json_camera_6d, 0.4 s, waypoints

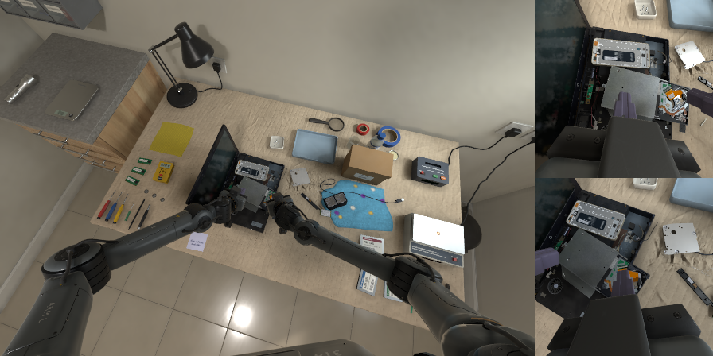R 32 82 905, -17 -23 96, 96 -27 10, 0. L -107 58 908, 24 -25 94, 93 35 -15, 0. Base. Camera 966, 0 -36 -93
{"right": {"position": [0.032, 0.082, 0.905], "rotation": [-0.231, -0.936, -0.265, 0.959, -0.265, 0.102], "gripper": 0.000}, "left": {"position": [-0.107, 0.058, 0.908], "rotation": [0.292, -0.904, -0.312, 0.926, 0.349, -0.145], "gripper": 0.000}, "base": [0.000, 0.000, 0.000]}

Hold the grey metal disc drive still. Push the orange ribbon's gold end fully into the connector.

{"right": {"position": [0.028, 0.081, 0.908], "rotation": [-0.240, -0.932, -0.270, 0.955, -0.276, 0.105], "gripper": 0.000}, "left": {"position": [-0.108, 0.061, 0.912], "rotation": [0.305, -0.900, -0.311, 0.921, 0.362, -0.144], "gripper": 0.000}, "base": [0.000, 0.000, 0.000]}
